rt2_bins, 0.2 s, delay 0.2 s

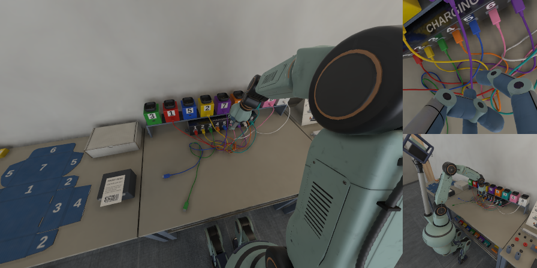R 507 -73 162, 31 15 -94, -78 -52 -34, 26, tips 0 28 102, 15 9 147, -15 9 147. Base. Camera 60 192 644, 64 -16 -75, -24 -97 0

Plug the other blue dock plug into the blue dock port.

0 113 166 124 130 128 165 207 128 128 128 128 128 128 128 128 128 128 128 128
